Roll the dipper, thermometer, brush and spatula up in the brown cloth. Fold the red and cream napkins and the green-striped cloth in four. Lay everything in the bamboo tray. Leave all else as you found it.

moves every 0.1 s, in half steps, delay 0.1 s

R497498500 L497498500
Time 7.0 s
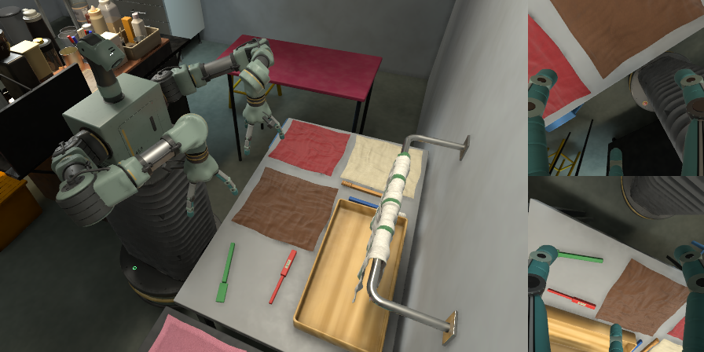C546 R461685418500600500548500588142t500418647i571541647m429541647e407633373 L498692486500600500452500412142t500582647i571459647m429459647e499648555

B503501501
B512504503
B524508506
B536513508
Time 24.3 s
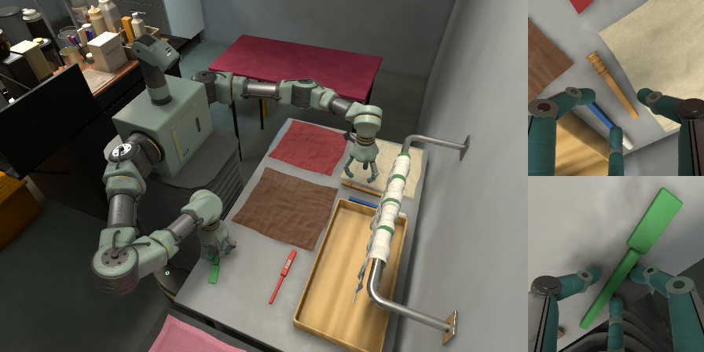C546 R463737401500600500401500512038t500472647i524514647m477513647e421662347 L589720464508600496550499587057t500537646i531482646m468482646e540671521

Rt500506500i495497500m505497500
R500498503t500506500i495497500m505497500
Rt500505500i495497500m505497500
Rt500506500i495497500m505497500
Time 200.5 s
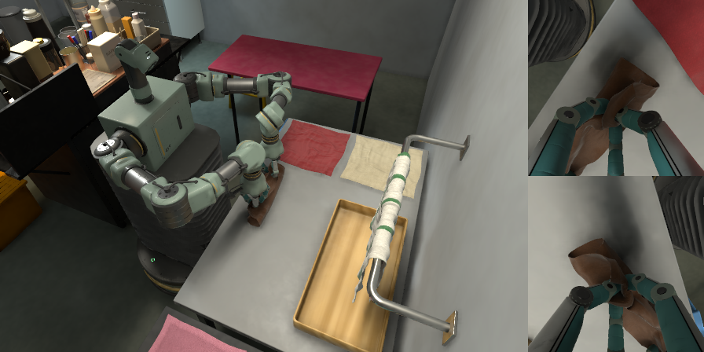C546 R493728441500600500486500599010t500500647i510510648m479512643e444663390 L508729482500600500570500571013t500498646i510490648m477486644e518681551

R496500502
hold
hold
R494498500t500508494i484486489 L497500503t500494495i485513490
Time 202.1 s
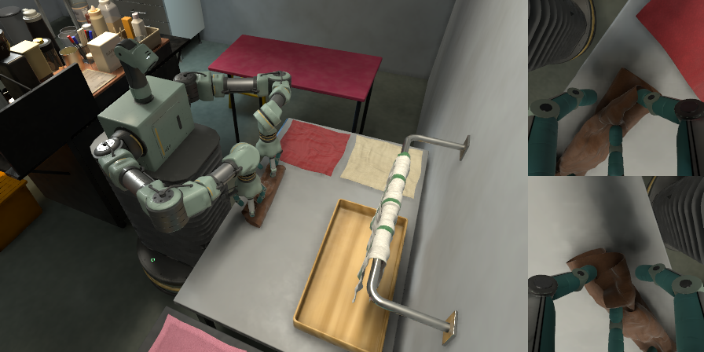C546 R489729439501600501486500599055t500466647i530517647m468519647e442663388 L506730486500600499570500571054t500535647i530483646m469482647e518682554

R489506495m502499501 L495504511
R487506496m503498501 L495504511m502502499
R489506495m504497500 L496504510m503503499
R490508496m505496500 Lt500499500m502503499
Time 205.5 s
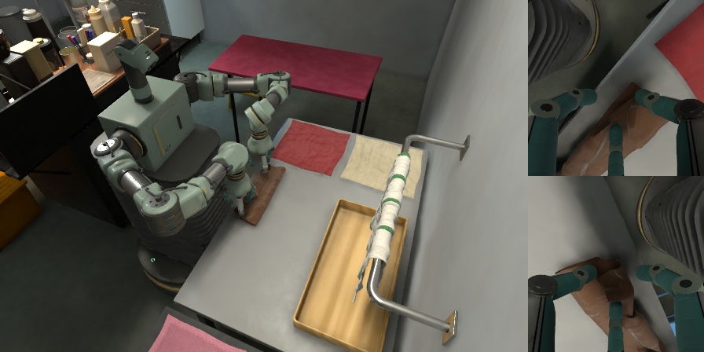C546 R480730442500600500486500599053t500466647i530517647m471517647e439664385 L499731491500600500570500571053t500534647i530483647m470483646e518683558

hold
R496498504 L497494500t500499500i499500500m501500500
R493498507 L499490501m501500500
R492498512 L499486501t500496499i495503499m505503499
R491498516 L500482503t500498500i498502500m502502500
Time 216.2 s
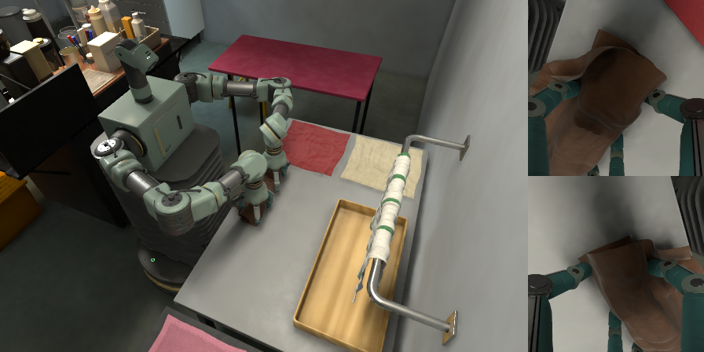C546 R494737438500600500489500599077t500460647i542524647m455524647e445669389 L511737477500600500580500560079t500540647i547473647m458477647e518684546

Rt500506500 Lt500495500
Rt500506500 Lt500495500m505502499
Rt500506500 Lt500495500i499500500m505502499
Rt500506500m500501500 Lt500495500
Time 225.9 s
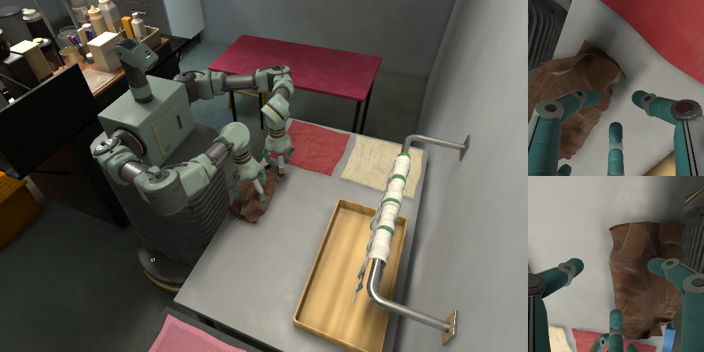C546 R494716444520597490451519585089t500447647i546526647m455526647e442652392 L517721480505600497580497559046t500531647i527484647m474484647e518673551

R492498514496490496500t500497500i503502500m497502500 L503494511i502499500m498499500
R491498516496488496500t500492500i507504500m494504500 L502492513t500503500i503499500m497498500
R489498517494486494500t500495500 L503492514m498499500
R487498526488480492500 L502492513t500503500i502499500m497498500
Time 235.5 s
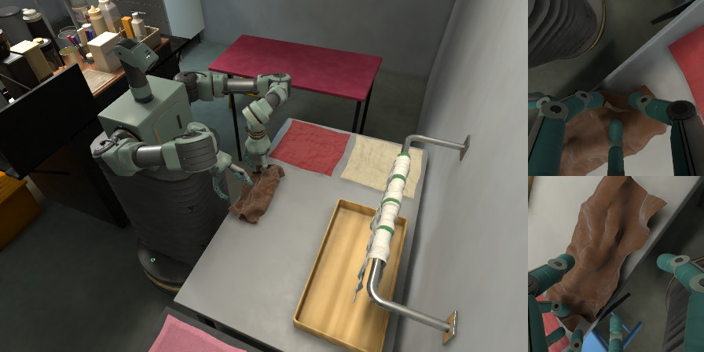C546 R477729464552582476425557534108t500438646i554531647m447531647e459645420 L497729489500600500559500581035t500526647i522487647m478487647e518683554

L499510499
L499506499
hold
hold
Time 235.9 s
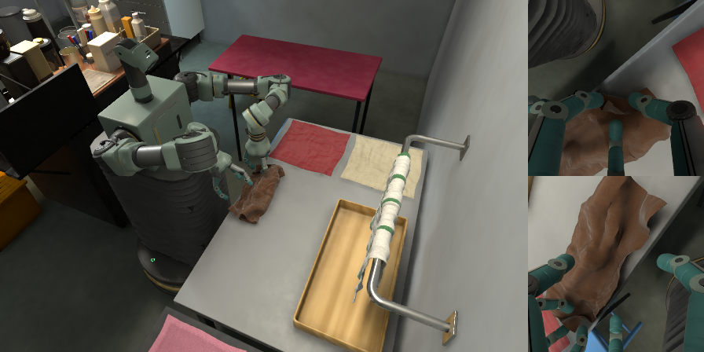C546 R477729464552582476425557534108t500438646i554531647m447531647e459645420 L497731489500600500559500581035t500526647i522487647m478487647e518685554

L497498500
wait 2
Lt500495500i496503500m505503500
hold
Lt500495500i495503500
Lt500495500i495503500m505503500
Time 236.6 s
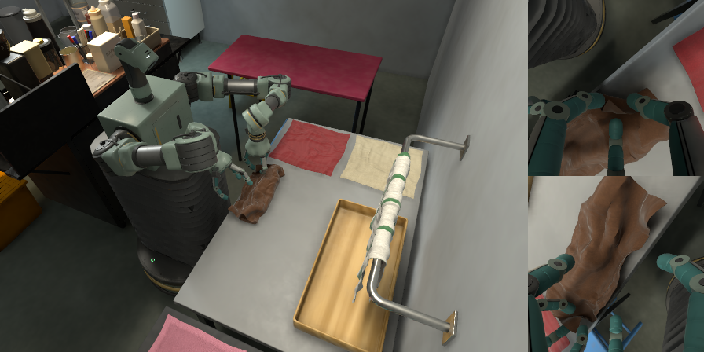C546 R477729464552582476425557534108t500438646i554531647m447531647e459645420 L497731489500600500559500581029t500522647i520489647m481489647e518685554

Lt500495500i495503500m505503500
Lt500495500i495503500m505503500
Lt500495500i495503500m505503500
Lt500495500i495503500m505503500
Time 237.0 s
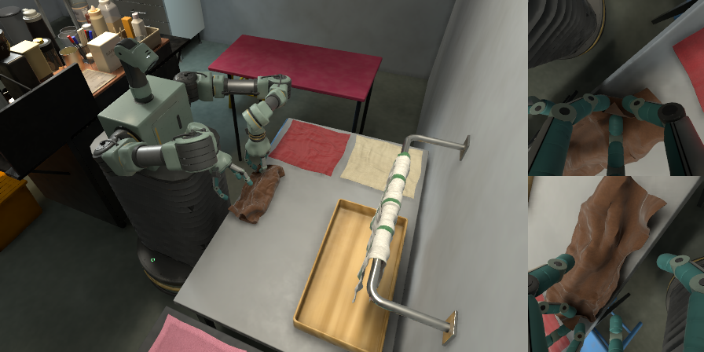C546 R477729464552582476425557534108t500438646i554531647m447531647e459645420 L497731489500600500559500581017t500517647i514492647m486492647e518685554

Lt500495500i495503500m505503500
Lt500495500i495503500m505503500
Lt500495500i494503499m506503499
Lt500495500i494503499m506503499
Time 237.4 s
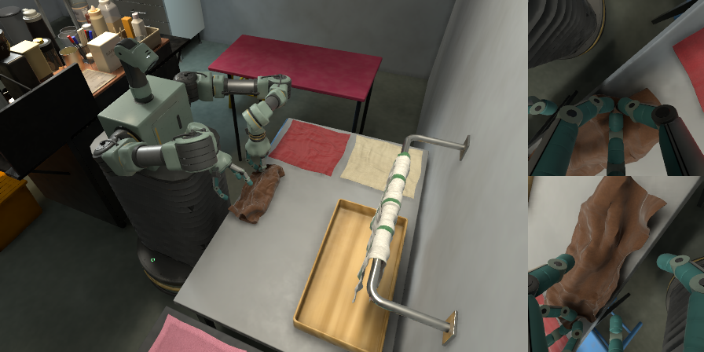C546 R477729464552582476425557534108t500438646i554531647m447531647e459645420 L497731489500600500559500581005t500511647i509495647m491495647e518685554

Lt500494500i494503499m506503499
Lt500493500i493504499m507504499
Lt500492499i497502498m503502498
Lt500493496i491505495m509505495
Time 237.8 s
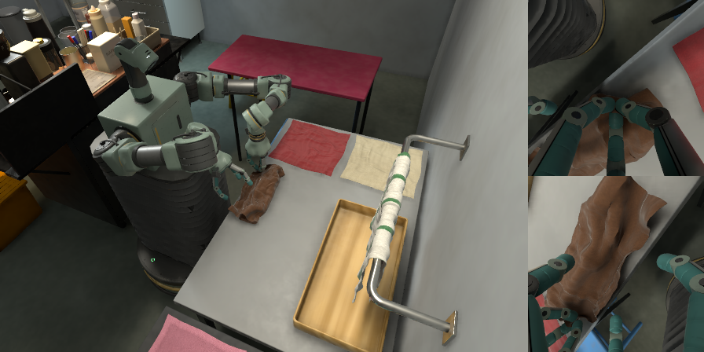C546 R477729464552582476425557534108t500438646i554531647m447531647e459645420 L497731489500600500559500581002t500508649i508495649m492495649e518685554

Lt500488494i485509492m515509492
Lt500489494i484509492m516510492
hold
hold
Li485508491
hold
hold
Lt500485492i481510488m519511488
Lt500483491i480511487m521511487
Li479511487
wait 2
L497494500
L499490501
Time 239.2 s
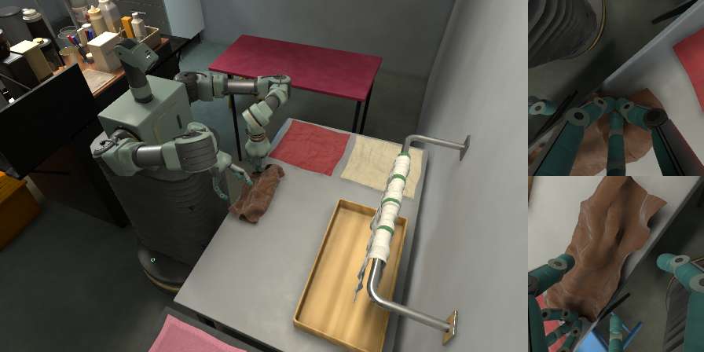C546 R477729464552582476425557534108t500438646i554531647m447531647e459645420 L497731489500600500559500581000t500507649i508496649m492496650e518685554

L499486501
L500482503
L503478503
L506474503
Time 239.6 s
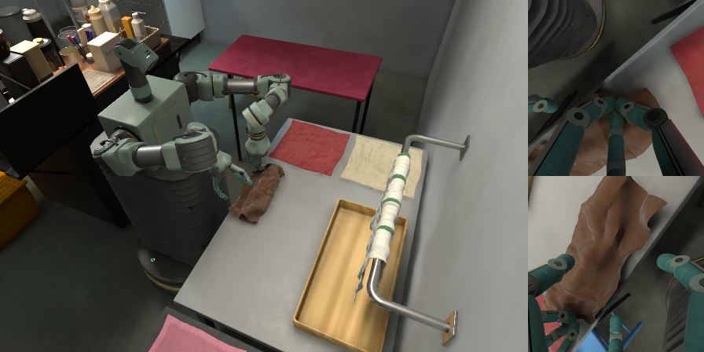C546 R477729464552582476425557534108t500438646i554531647m447531647e459645420 L497730489500600500559500581000t500507649i508496649m492496650e518684554

L507472504
L507472504
L509472505
L510474504
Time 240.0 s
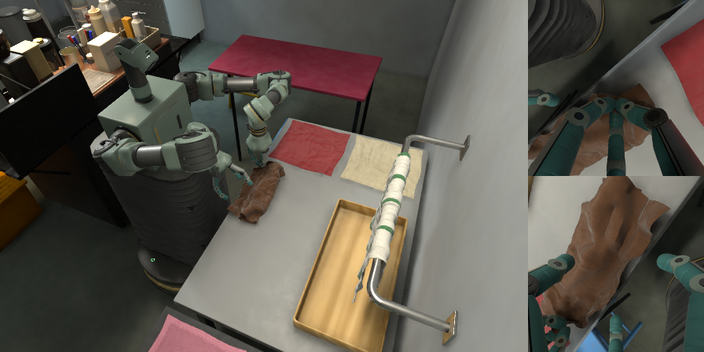C546 R477729464552582476425557534108t500438646i554531647m447531647e459645420 L498726490500600500559500581000t500507649i508496649m492496650e518681555

L511474503
L513476504
L516476504
L517476502
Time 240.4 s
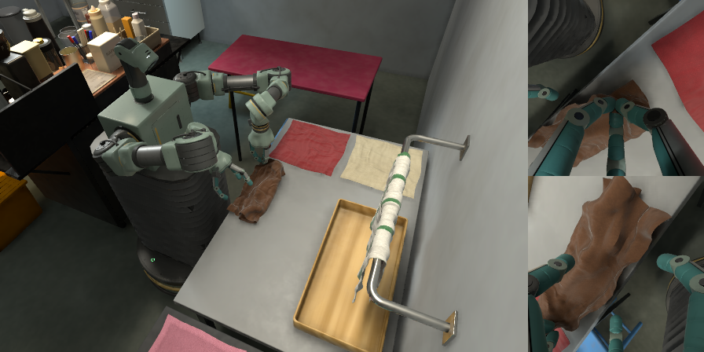C546 R477729464552582476425557534108t500438646i554531647m447531647e459645420 L501722490500600500559500581000t500507649i508496649m492496650e518678556

L517480502
L514482502
L511486503
L508488500
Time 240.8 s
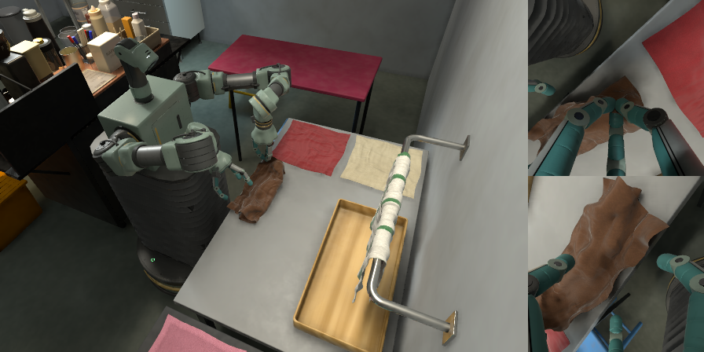C546 R477729464552582476425557534108t500438646i554531647m447531647e459645420 L504719491500600500559500581000t500507649i508496649m492496650e518676557

hold
hold
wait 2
Rt500501500i499500500m501499500 L503494500
Rt500503500i497499500m503498500 L506490500
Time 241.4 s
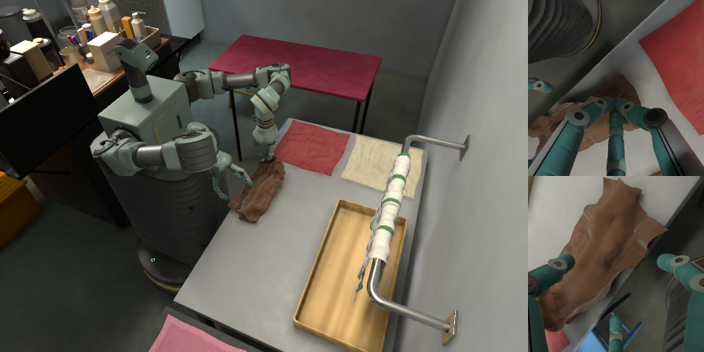C546 R477729464552582476425557534108t500438646i554531647m447531647e459645420 L505718491500600500559500581000t500507649i508496649m492496650e518675558

Rt500505500i496498500m504497500 L513484498
Rt500503500i498499500m503498500 L517480497
R497498500t500503500i496497500m504498500 L524476495
R496498502t500502500i496497500m505498500 L530474495
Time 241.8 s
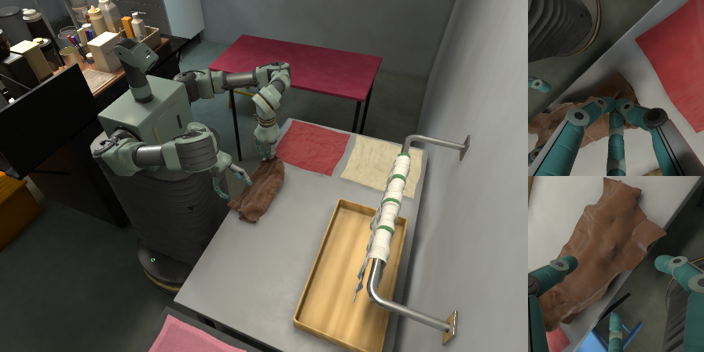C546 R477729464552582476425557534100t500442646i551529647m450529647e459645420 L507717491500600500559500581000t500507649i508496649m492496650e518673558

Rt500502500m505498500 L532476495
Rt500506500i496498500m504497500 L535480495
R496498502t500509500i496498500m504497500 L537484493
R493498502t500510500i492496500m504497500e499496501 L539488490
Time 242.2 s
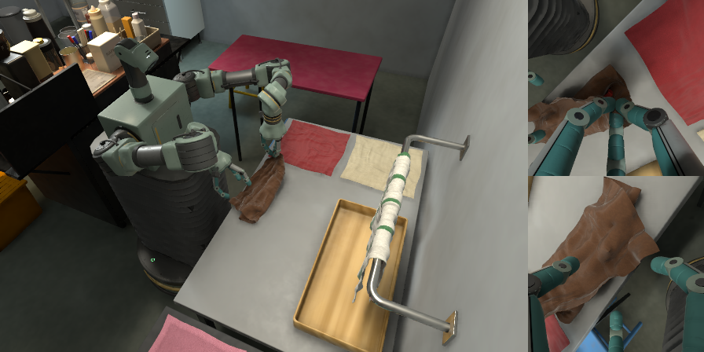C546 R477729464552582476425557534092t500445646i547527647m454527647e459645420 L512713490500600500559500581000t500507649i508496649m492496650e518670558

Rt500504500i496498500m504498500 L541490489
R493498502t500504500i493496500m504498500 L541490489
R494498503t500505500m504498500 L542492490
R493498504t500509500i492496500m508496500 L541492489
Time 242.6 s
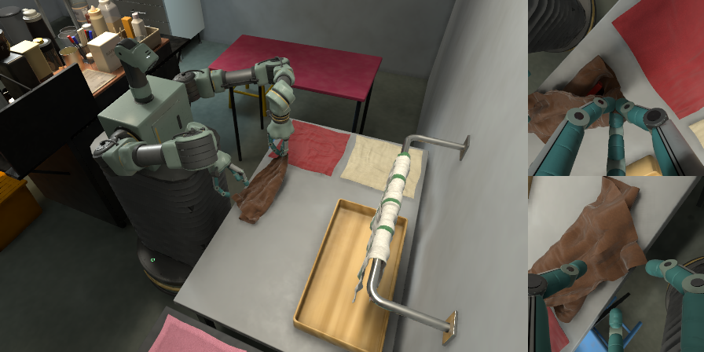C546 R476729465552582476425557534079t500453646i541524647m459524647e459645421 L519712489500600500559500581000t500507649i508496649m492496650e518668557

R493498504t500505500i496497500m504498500 L542496488
R494500506t500505500i493496500m507496500 L539498488
R494500506t500505500 L539502488
R494500506t500509500m507495500 L538504489
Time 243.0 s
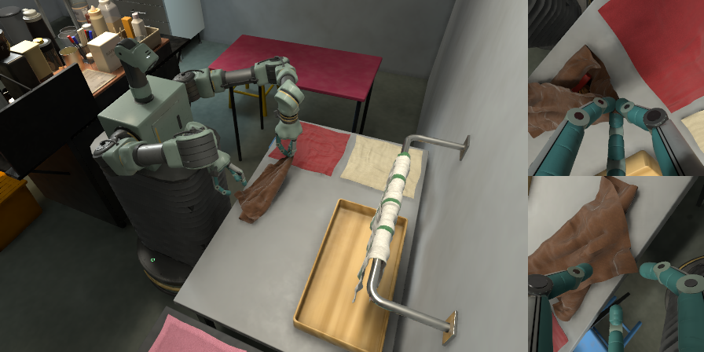C546 R475729465552582476425557534064t500461647i534520647m464521647e460645422 L526711487500600500559500581000t500507649i508496649m492496650e518667555

R494500506t500505500i495497500m504497500 L538510489
R494500506t500505500i495497500m504497500 L536514488
R495500511t500504500m504498500 L532516489
R496502518t500504500i496498500m505498500 L527516489
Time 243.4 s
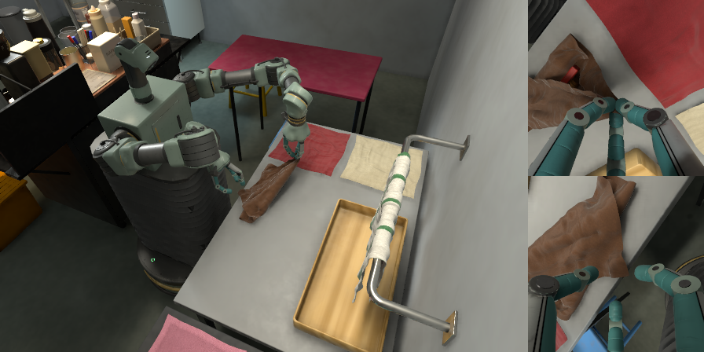C546 R475730466552582476425557534050t500468646i529516647m470517647e461645424 L532713485500600500559500581000t500507649i508496649m492496650e518667553

R502504530t500501500i499499500m501500500 L521512492
R509506537t500504499i494497498m505497498 L514510494
R509504531t500501500i499499500m502499500 L508506497
Rt500503499i495497499m505497499
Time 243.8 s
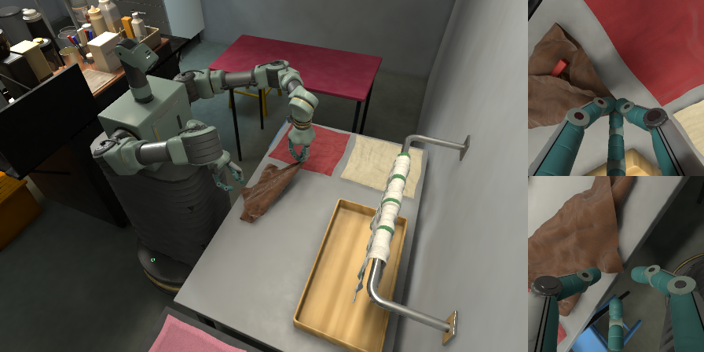C546 R475731470552582476425557534042t500471646i525514647m474515646e463646428 L536716484500600500559500581000t500507649i508496649m492496650e518668551

Rt500506498i492495497m508495497 L499498499
R497498500t500499501i501501501m499500501
Ri503502501
hold
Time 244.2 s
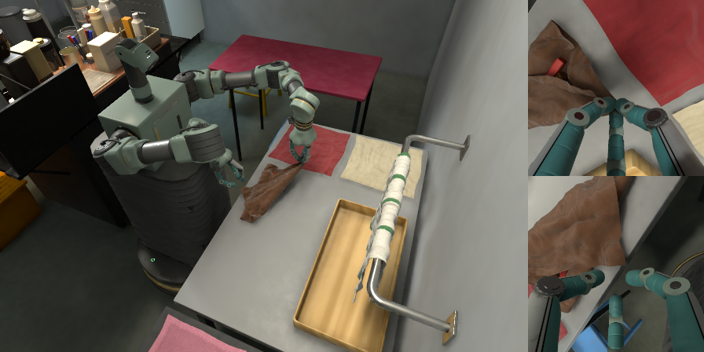C546 R476731472552582476425557534029t500476645i519511645m480511644e463647430 L537716484500600500559500581000t500507649i508496649m492496650e518669550

Rt500498500
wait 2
R497498497
R498498496t500499500i501501500m499501500 L496498499
R498500493 L493498499
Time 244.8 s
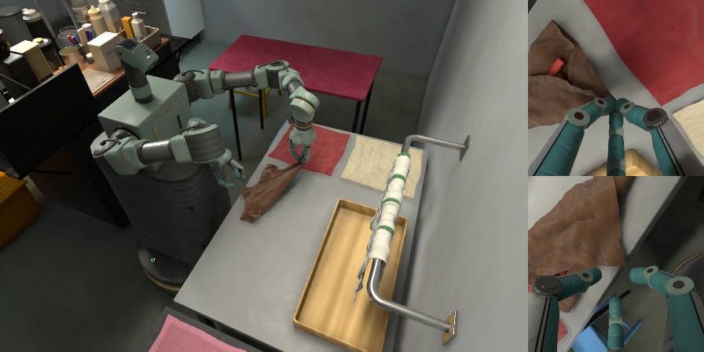C546 R476731472552582476425557534040t500472646i524514646m476514647e464647430 L537716483500600500559500581000t500507649i508496649m492496650e518668550

R501502490t500498500i502501500m498501500
R501506487m499501500 L490498499
R502508486t500498500i502501500m499501500 L490500499
R501512484 L487500499
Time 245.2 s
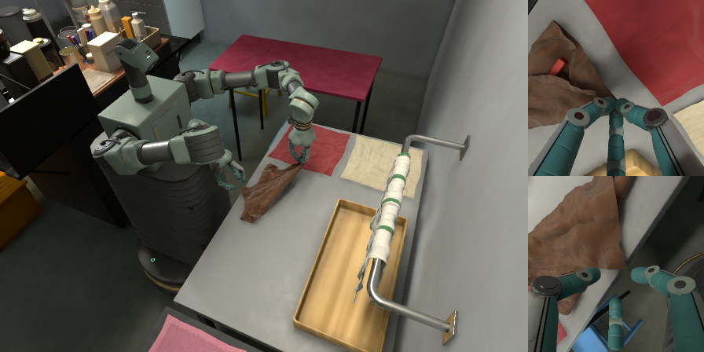C546 R477732471552582476425557534043t500470646i525515647m474515647e463647429 L536716483500600500559500581000t500507649i508496649m492496650e518669550

R502514486 L489500500
R505518483 L490498499
R507522484 L490498499
R505528486 L489498497
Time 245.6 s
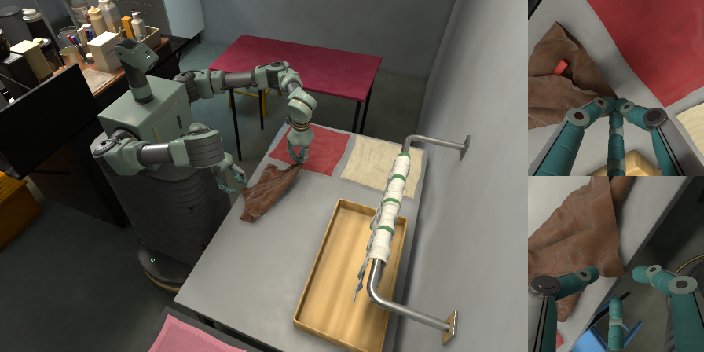C546 R477734469552582476425557534045t500469646i527515647m474515647e463649426 L535717483500600500559500581000t500507649i508496649m492496650e518669551

R503528491 L489500497
R501526496 L490500499
R499522499 L492500500
R497516500
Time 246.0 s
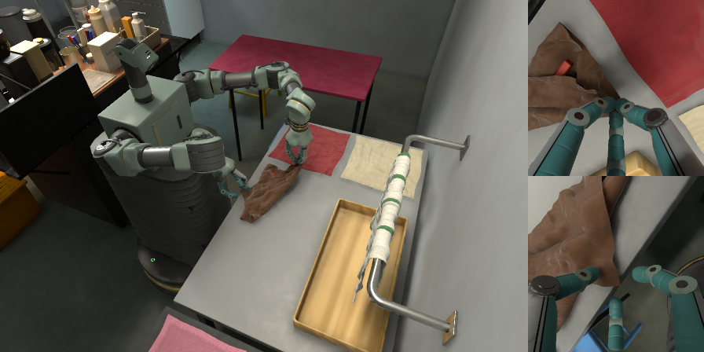C546 R479739467552582476425557534045t500469646i527515647m474515647e464653425 L534717483500600500559500581000t500507649i508496649m492496650e518669551

R497510500 L494498500
R497506500
hold
hold
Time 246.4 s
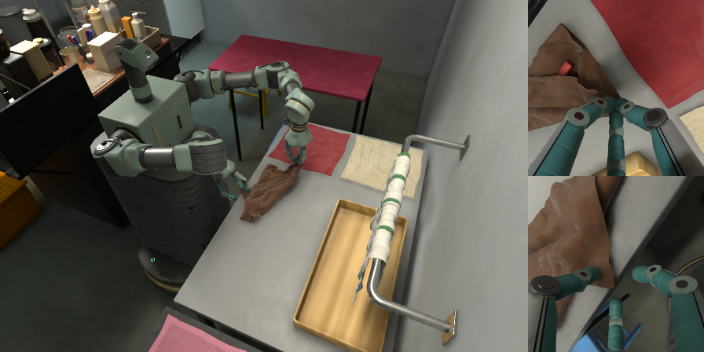C546 R479741467552582476425557534045t500469646i527515647m474515647e465655426 L533717483500600500559500581000t500507649i508496649m492496650e518670551

hold
R494496500
R492496500i499499500m502499499
R490496502t500501500m500500499
R489496503t500503500i498499500m502499500
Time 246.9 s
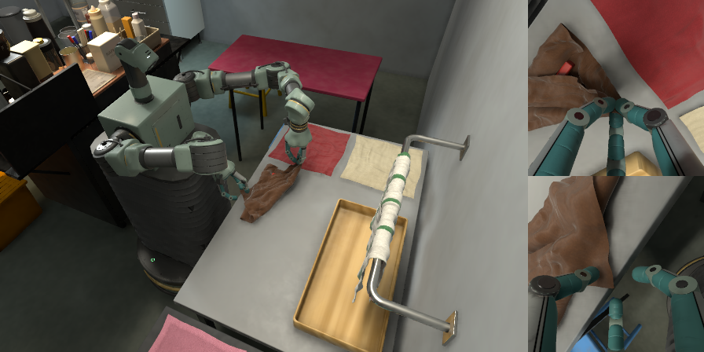C546 R478742467552582476425557534045t500469646i527515647m474515647e465655426 L533717483500600500559500581000t500507649i508496649m492496650e518670551

R489496503t500503499i496498499m504497499
R490496502t500503500i497499500m502499500
R492494500i498499499m502499499
R492494500t500505499i494496498m505497498
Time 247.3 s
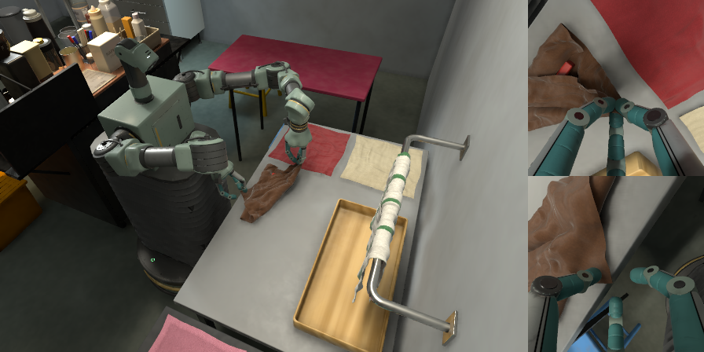C546 R477741468552582476425557534039t500472646i524514646m477513646e465655427 L533717483500600500559500581000t500507649i508496649m492496650e518670551

R492492500t500504500i497498500m503498500
R492492500t500504500m502499501
Rt500503501i499499502m501499502
R494492500t500504501i497499501m502499501
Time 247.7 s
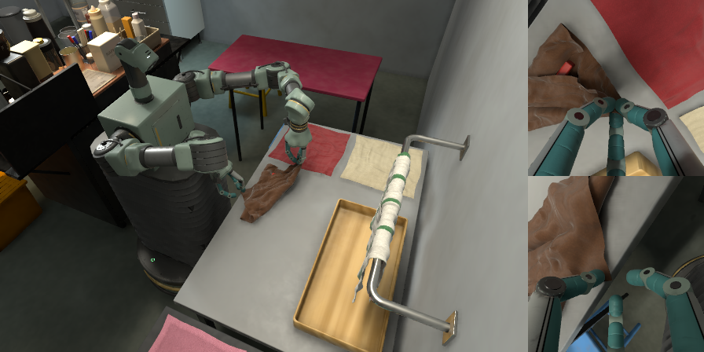C546 R476740468552582476425557534031t500476646i520512646m480512646e465654427 L533717483500600500559500581000t500507649i508496649m492496650e518670551

R496492499t500504500i496498500m504498500
R497490497t500505500i495497500m505497500
Rt500505500i496497500
R499492499t500505500i496497500m504498500
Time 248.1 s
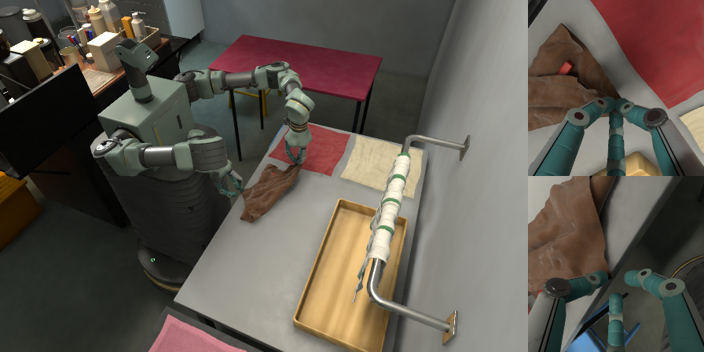C546 R475740468552582476425557534023t500481647i517510647m483510647e465654427 L533717483500600500559500581000t500507649i508496649m492496650e518670551

R500492497t500505500i495497500m505497500
R501492499t500505500i495497500m505497500
R503492497t500505500i495498500m505497500
Rt500505500i495497500m505497500
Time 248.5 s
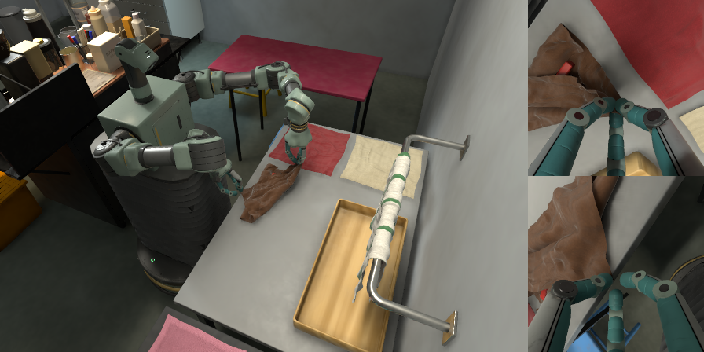C546 R476739467552582476425557534011t500487647i512507647m488507647e464653426 L533717483500600500559500581000t500507649i508496649m492496650e518670551

Rt500505500i495497500m505497500
R499496499t500505500i495497500m505497500
Rt500502500i498499499m502499499
Rt500505498i494496497m506496497
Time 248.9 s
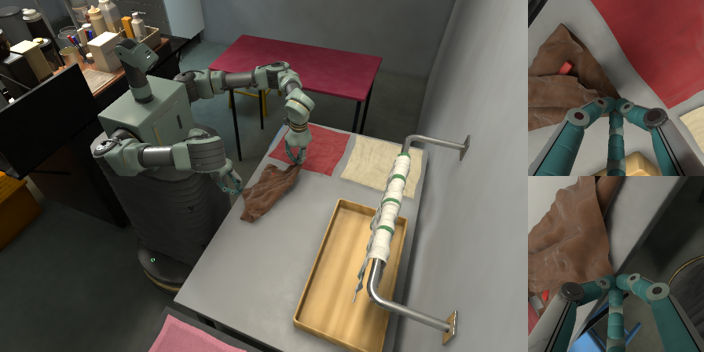C546 R476738467552582476425557534000t500492647i507504648m493504648e464652426 L533717483500600500559500581000t500507649i508496649m492496650e518670551

Rt500505497i493496496m507496496
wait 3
R496496502
R493496502t500503499i496498498m504498498
R492494503t500499499i500500499m500500499
R490494502t500494500i505503500m495503500
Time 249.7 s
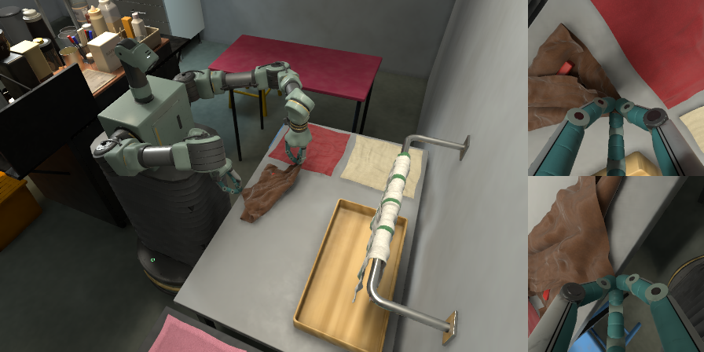C546 R476738467552582476425557534000t500493647i507504647m493504647e464652426 L533717483500600500559500581000t500507649i508496649m492496650e518670551

R489494503t500497499i503501499m498501499
R489494503t500493500i506504500m494504500e500494503
R492494503t500497500i503502500m497502500e499494504
R493494502t500493500i507504500m493504500
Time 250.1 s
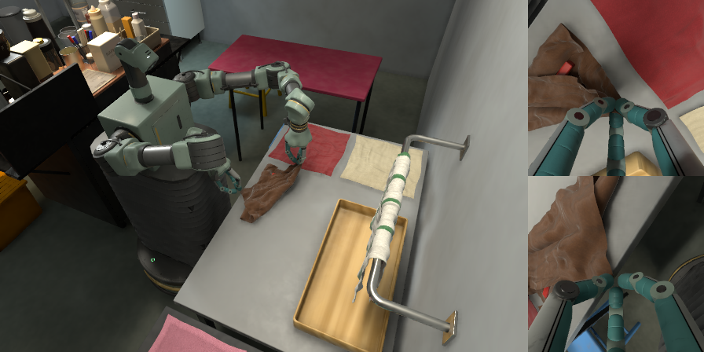C546 R475737468552582476425557534009t500487646i511506647m489506646e464652427 L533717483500600500559500581000t500507649i508496649m492496650e518670551

hold
Ri504502500
R497496500
hold
Rt500497500i503501500m498501500
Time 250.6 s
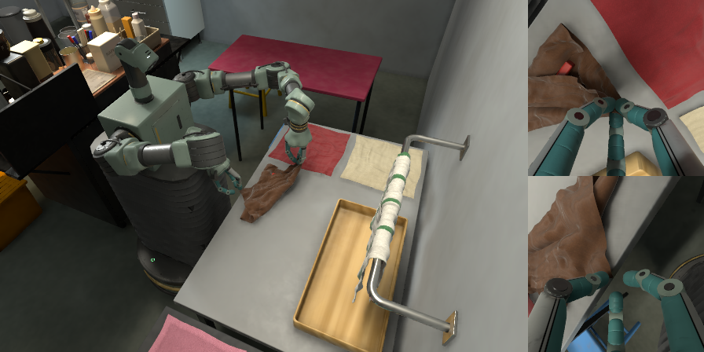C546 R474737468552582476425557534022t500481646i516509647m484510646e464651428 L533717483500600500559500581000t500507649i508496649m492496650e518670551

Rm498501500
Ri502501500
hold
R499496501t500497500i502502500m497502500
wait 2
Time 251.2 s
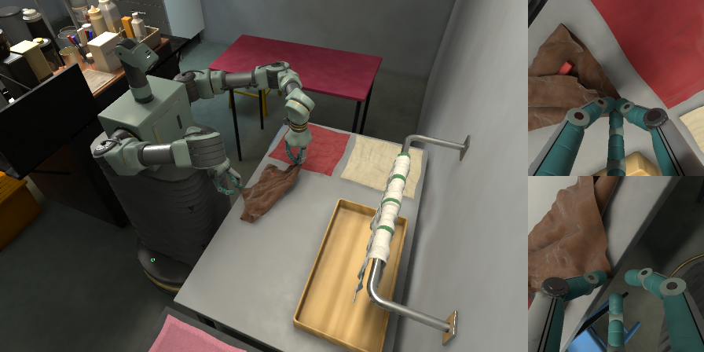C546 R474737468552582476425557534027t500478646i519511647m481511646e464651428 L533717483500600500559500581000t500507649i508496649m492496650e518670551

hold
Rt500497500i503502500m497502500
R499496499
R500496500t500496500i504502500m496502500
Rt500496500i504502500m497502500
